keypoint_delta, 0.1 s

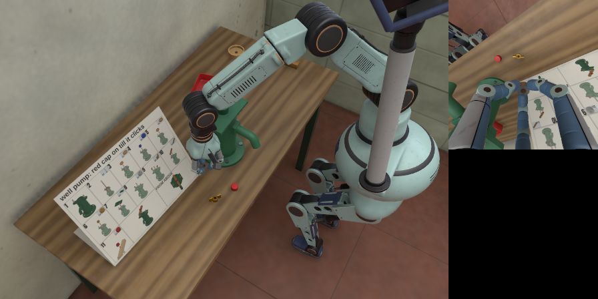R -62 983 670, 1 100 1, -100 1 4, 15, tips 0 -14 146, 13 8 146, -15 8 146. Base. Camera 1897, 0 80 60, 100 0 0

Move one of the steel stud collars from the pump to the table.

R498549475485500501514500499t500512494i486492492m515491491
